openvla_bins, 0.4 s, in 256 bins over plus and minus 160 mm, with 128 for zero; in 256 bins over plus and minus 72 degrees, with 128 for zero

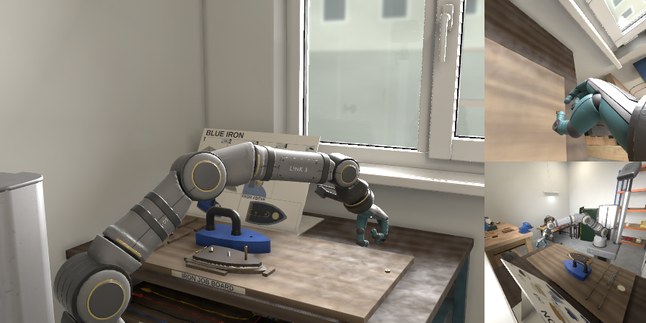R 292 191 1192, 1 98 18, 88 -9 46, 10, tips 14 24 90, 15 55 91, 5 37 62. Base. Camera 498, -1 -98 -19

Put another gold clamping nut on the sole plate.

139 144 128 128 128 128 32 128 128 128 128 128 128 128 128 128 128 128 128
